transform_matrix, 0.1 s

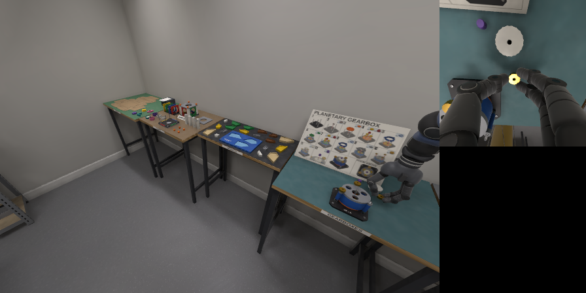R 460 -808 45, 0 0 -100, -76 -65 0, 13, tips 0 -19 176, 15 17 178, -15 17 178. Base. Camera 141 -26 614, 82 -15 -56, -18 -98 -1
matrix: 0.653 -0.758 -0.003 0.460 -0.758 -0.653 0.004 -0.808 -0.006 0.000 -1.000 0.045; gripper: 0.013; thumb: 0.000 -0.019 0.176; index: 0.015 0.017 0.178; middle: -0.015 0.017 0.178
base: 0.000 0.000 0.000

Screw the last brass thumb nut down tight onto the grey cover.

matrix: 0.774 -0.633 -0.005 0.452 -0.633 -0.774 0.005 -0.786 -0.007 0.000 -1.000 0.084; gripper: 0.000; thumb: 0.000 -0.013 0.174; index: 0.015 0.012 0.176; middle: -0.015 0.012 0.176
